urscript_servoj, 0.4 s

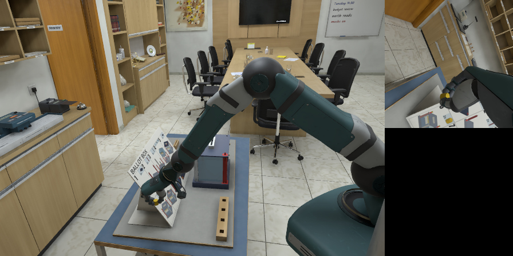R joints -41 48 99 -7 -32, 541 407 185, 31 -15 -94, 42 91 -1, 10, tips 15 33 124, 21 58 127, 4 59 125. Torso joints 817. Base. Camera -196 587 807, 83 -39 -41, -44 -90 -4
servoj([-0.7090, 0.8331, 1.7202, -0.1287, -0.5518])
rq_move(227)
set_thumb([0.015, 0.033, 0.124])
set_index([0.021, 0.058, 0.127])
set_middle([0.004, 0.059, 0.125])
set_torso([0.817])
set_base([0.000, 0.000, 0.0000])

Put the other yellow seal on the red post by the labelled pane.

servoj([-0.5688, 0.7006, 1.8675, -0.1290, -0.5351])
rq_move(255)
set_thumb([0.017, 0.047, 0.120])
set_index([0.020, 0.046, 0.123])
set_middle([0.004, 0.057, 0.124])
set_base([0.000, 0.000, -0.0002])
